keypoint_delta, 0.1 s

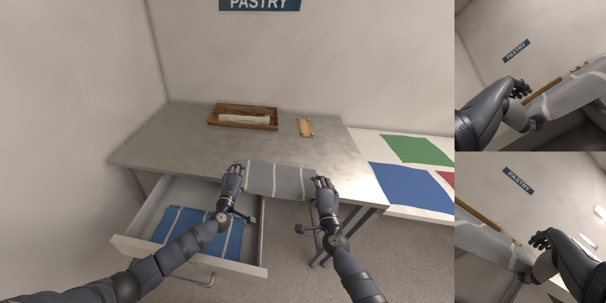R 347 573 446, 13 53 84, 8 -85 52, 66, tips 15 6 124, 21 87 125, 4 88 125, -13 88 121, -27 90 109. L 56 573 506, 26 53 81, -16 85 -51, 66, tips 15 -6 124, 21 -87 125, 4 -88 125, -12 -88 122, -27 -89 109. Base. Head 11 40. Camera 1450, 0 64 77, 100 0 0

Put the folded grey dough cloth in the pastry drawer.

R500493499500497503500504498t500500500i500500500m500500500r500500500l501500500 L499493499500504498501496503t500500500i500500500m500500500r500500500l500499500 B500500500 E500500
